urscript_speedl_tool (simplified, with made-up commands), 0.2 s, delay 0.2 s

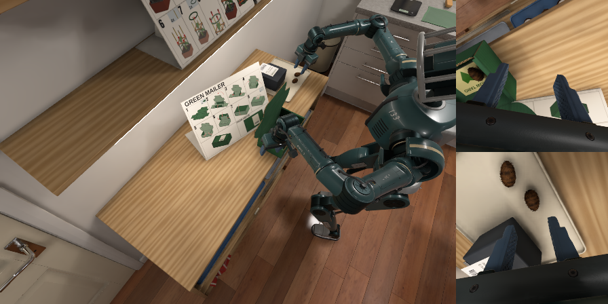R 384 903 1102, -13 99 8, 59 14 -79, 41. L 170 870 554, -15 98 11, -95 -11 -28, 60. Base. Camera 1863, 0 85 53, 100 0 0

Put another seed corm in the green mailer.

right: speedl(in_tool([0.002, 0.000, 0.002, 0.00, 0.00, 0.00]), a=5)
right: rq_move(159)
left: speedl(in_tool([0.000, 0.000, 0.000, 0.00, 0.00, 0.00]), a=5)
left: rq_move(116)
set_base([0.000, 0.000, 0.00])
